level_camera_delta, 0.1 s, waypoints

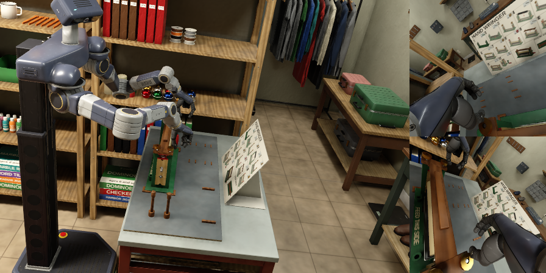R 9 880 1572, 0 100 0, 71 0 70, 32, tips 16 27 123, 24 74 125, 7 74 125, -10 41 66, -22 39 59. L 17 879 1903, 0 100 0, -97 0 -25, 31, tips 13 -28 123, 23 -75 125, 7 -75 125, -10 -40 66, -21 -39 60. Base. Camera 1114, 7 46 89, 99 -14 0

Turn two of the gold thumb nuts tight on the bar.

R498501490500500500504t495495501i500500500m500500500r500500500l501500500 L493501490500500499505t506505501i500500500m500500500r500500500l500500500 B500500500
